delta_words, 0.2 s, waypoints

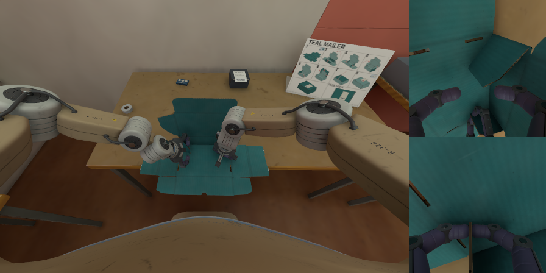R 85 634 335, 1 97 24, -89 -10 44, 0, tips 0 -18 125, 0 -2 127. L -70 572 323, 32 83 45, 2 -48 88, 43, tips 0 29 130, 0 -30 131. Base. Head 0 55. Camera 632, 0 82 57, 100 0 0

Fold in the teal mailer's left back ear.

R right 2 down 12 near 2 tipaway 0t500505501i500491496 L right 3 up 27 near 30 tipnear 2 cw 8 tipleft 1 open 1t500501500i500499501 B500500500
